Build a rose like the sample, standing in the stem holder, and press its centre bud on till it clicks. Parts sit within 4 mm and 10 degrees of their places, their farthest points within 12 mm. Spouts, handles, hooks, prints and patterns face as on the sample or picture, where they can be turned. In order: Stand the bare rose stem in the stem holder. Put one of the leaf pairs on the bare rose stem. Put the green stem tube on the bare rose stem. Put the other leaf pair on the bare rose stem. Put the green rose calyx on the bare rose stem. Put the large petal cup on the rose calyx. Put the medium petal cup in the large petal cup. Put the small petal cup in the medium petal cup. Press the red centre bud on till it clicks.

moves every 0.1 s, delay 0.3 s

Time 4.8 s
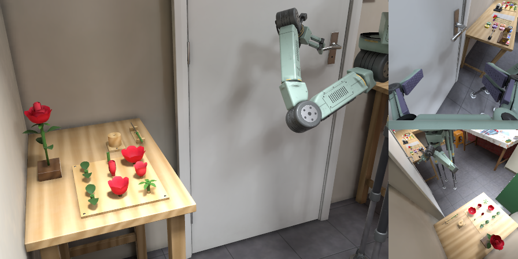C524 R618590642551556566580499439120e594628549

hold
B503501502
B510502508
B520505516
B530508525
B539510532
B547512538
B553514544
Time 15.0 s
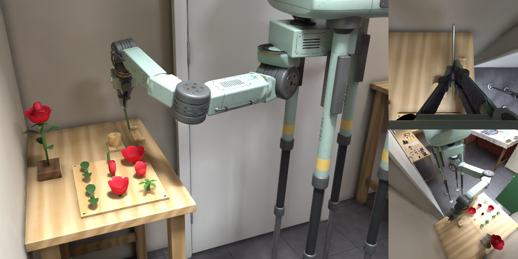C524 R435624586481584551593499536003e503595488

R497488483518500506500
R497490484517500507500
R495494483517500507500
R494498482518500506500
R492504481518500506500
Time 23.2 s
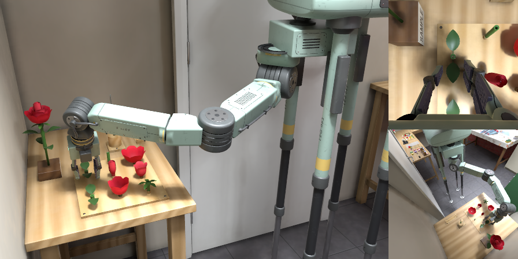C524 R419655506487593534593500535046e516607477

hold
hold
hold
hold
hold
hold
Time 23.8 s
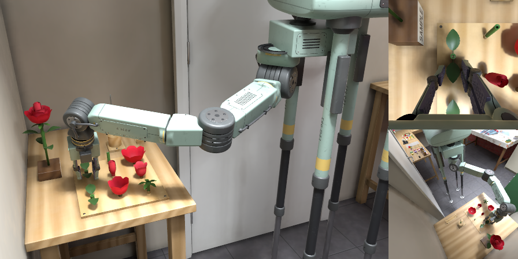C524 R419655506487593534593500535028e516607477

R500500500500500500497
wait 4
R500494500
R500487500
R501475503
R502465507
R503458515
R505458524
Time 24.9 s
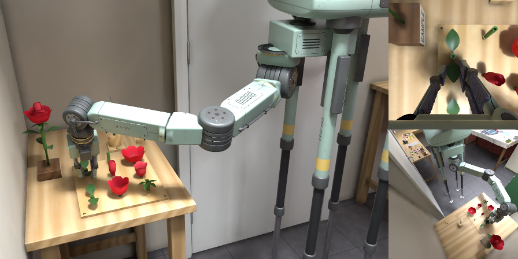C524 R419651506487593534593500536027e516604477

R506458529
R506457530501500500500e495484504
R507459530
R507460530
R507460532
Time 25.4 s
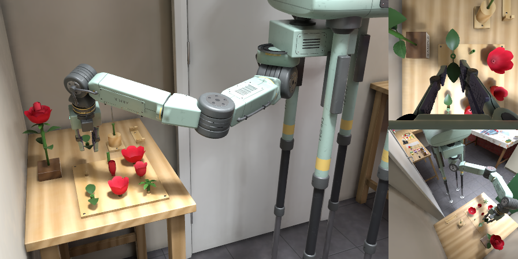C524 R421629517487593534593500536027e514594477

R507461533
R507468535
R507478536
R508487536
R507493534
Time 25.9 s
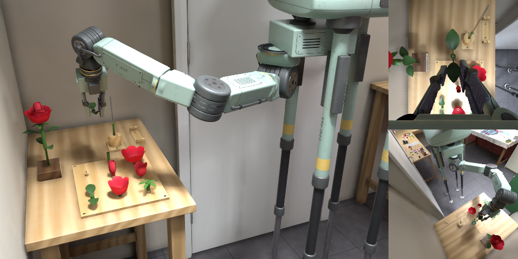C524 R425608534487593535593500536027e510583482

R505499526
R504501517
R502501507
hold
hold
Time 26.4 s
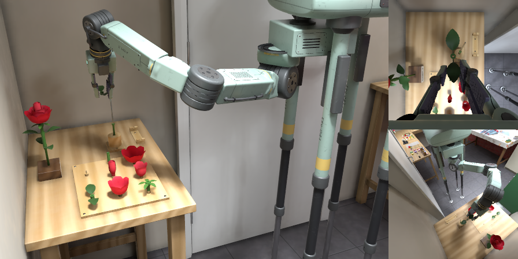C524 R428603551487593535593500536027e507580485

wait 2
R502500506
R504501513
R507501519
R508502521
R506504516
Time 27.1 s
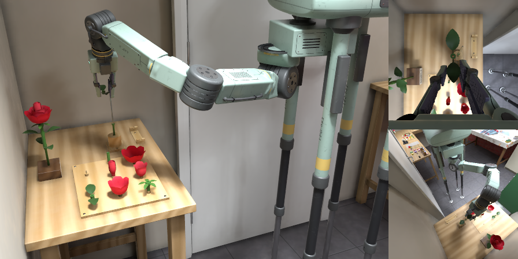C524 R429603554487593535593500536027e507580486

R502508508
R500509502
R500509500
R500511500
R500516500
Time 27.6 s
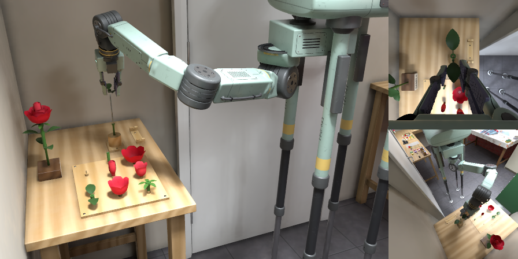C524 R431606561487593535593500536027e506581487

R500526500
R500534500
R500539500
R500538500
R500534500
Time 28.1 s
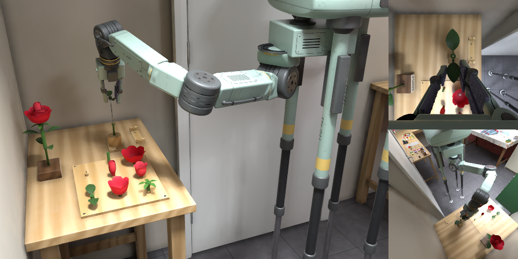C524 R431615561487593535593500536027e506587485

R500527500
R500519500
R500512500
R500505500
hold
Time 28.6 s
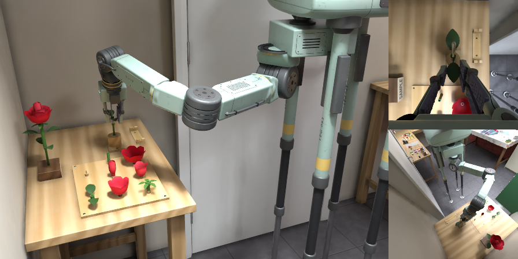C524 R431633561487593535593500536027e508595483

hold
R500500500500500500516
hold
hold
hold
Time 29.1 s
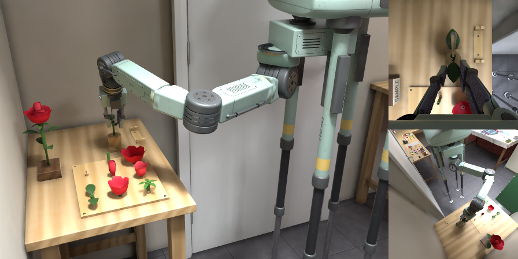C524 R431635561487593535593500536028e508596483

hold
hold
hold
hold
hold
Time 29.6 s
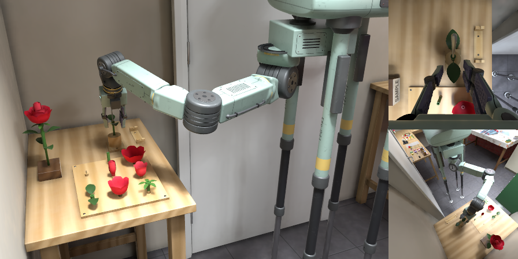C524 R431635561487593535593500536044e508596483

hold
R501495497
R502490493
R503484483502497501500
R503485474504494502484
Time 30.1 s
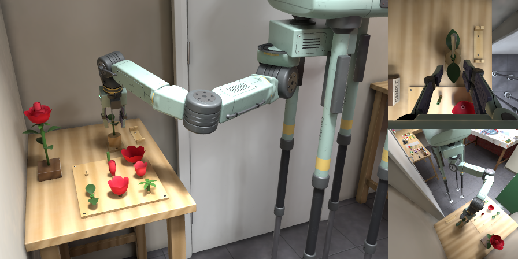C524 R431634561487593535593500535044e508596483

R500495467506491504500
R497509464508488505500
R496519465508487504500
R496523467508489503500
R497523474505493502500
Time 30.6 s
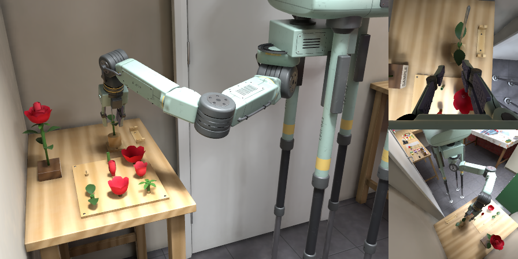C524 R431632545475588541587501550028e519599474

R498523478503495502500
R498519485
R499514491
R499507496
R500502499
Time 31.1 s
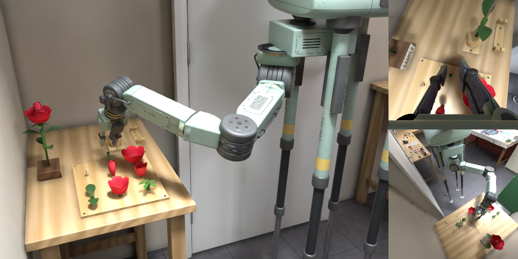C524 R430642534468584545581500558028e530610469

hold
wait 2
R500505500500499500500e500506501
R501510500
R501515500
R500517500
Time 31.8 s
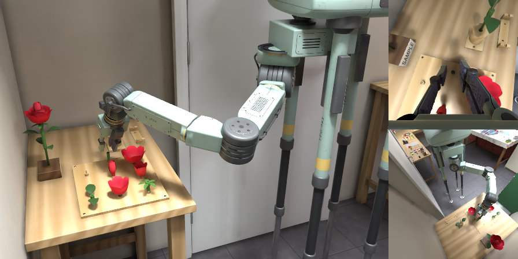C524 R430644533468584544581500558028e530612469

R500516500
R500511500
R500506500
hold
hold
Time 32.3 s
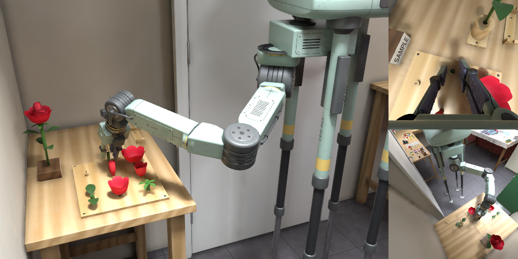C524 R430652533468584544581500559028e532616470

R500500500500500500481
hold
hold
hold
hold
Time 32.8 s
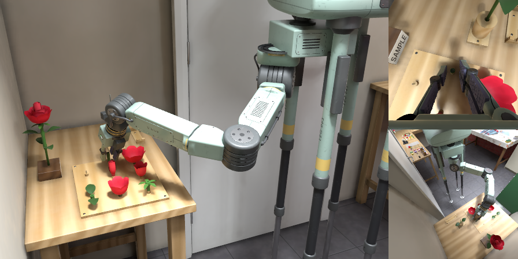C524 R430653533468584544581500559020e532616470

R500500500500500500497
hold
hold
R500493500
R500485500
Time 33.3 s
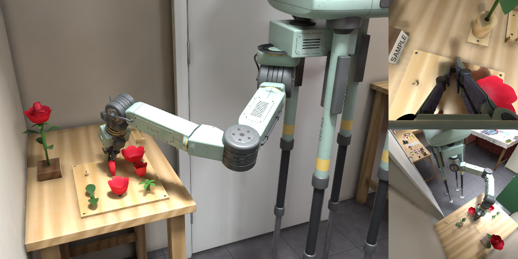C524 R430653533468584544581500559009e532616470

R500471502
R500458504
R501450508
R501447513500500499500
R500447515
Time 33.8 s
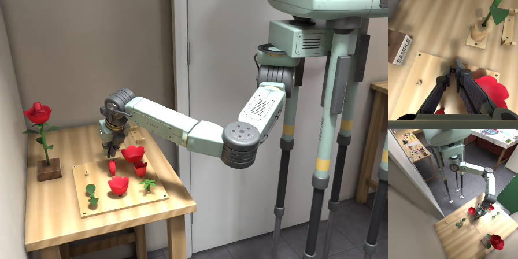C524 R430644533468584544581500559009e530610469

R500446516
R501447516
R501451519
R501463527
R501478533
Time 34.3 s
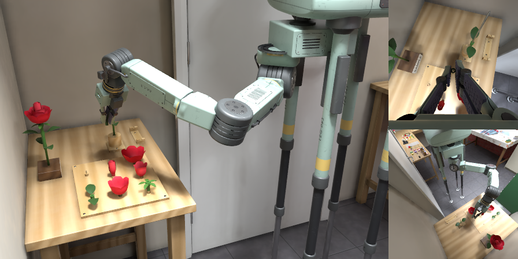C524 R431616540468584544581500559009e523593471

R502491529
R501499520
R500501509
R500501503
hold
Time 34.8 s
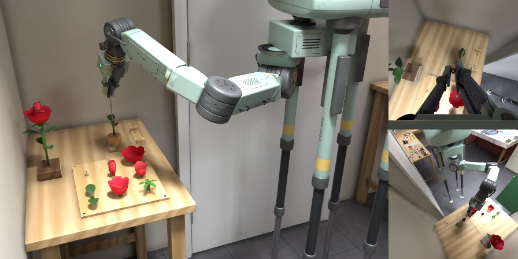C524 R431602554468584544581500559009e517585476

hold
hold
R499500506
R497501513
R495501521
R494501526
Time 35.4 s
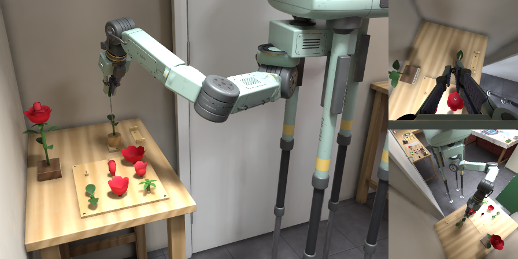C524 R431602556468584544581500559009e516585477

R495501525
R496503518
R498505509
R499507504
R500509500
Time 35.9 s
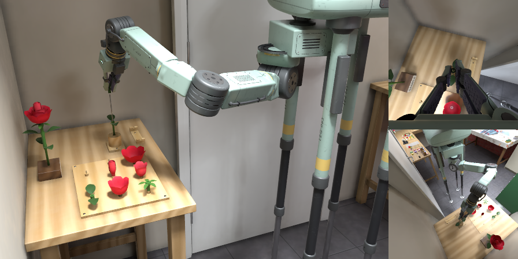C524 R429603567469584544581500559009e510583482

R500512500
R500521500e501515497
R501531500
R500537500
R500538500
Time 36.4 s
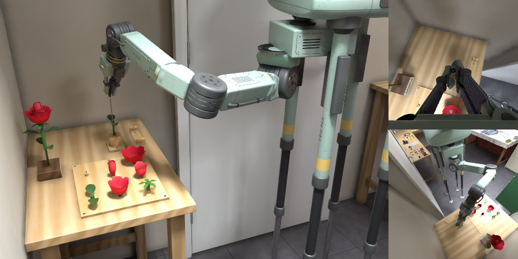C524 R429610568468584544581500559009e510587482

R500533500
R500526500
R501518500
R501512500
hold
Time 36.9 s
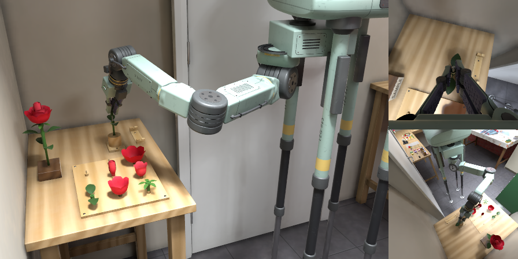C524 R428627568468584544581500559009e511596480

hold
hold
hold
R500500500500500500517
hold
hold
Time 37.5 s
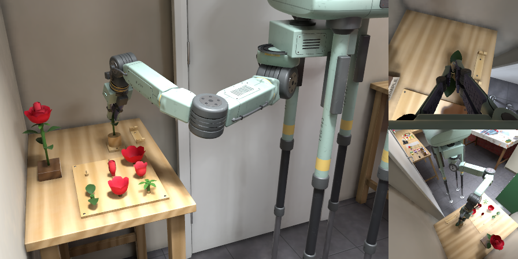C524 R429631568468584544581500559009e511598480

hold
hold
hold
hold
hold
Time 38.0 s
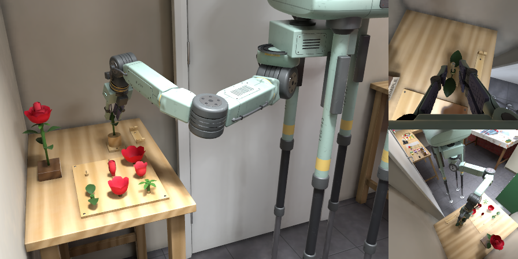C524 R429631568468584544581500559026e511598480

R501495497
R504490493
R511484485
R517482476
R517487464500501500500
R515495455499502499520
R507504451498504498500
R500509449497505498500
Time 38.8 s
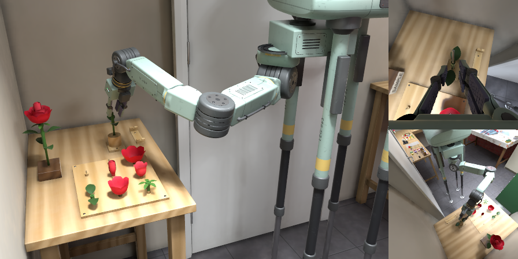C524 R434624561468584544581500559026e520596473

R496512450497505498500
R496512449496505498500
R496512448496505498500
R497511448496505498500
R497511448497505498500
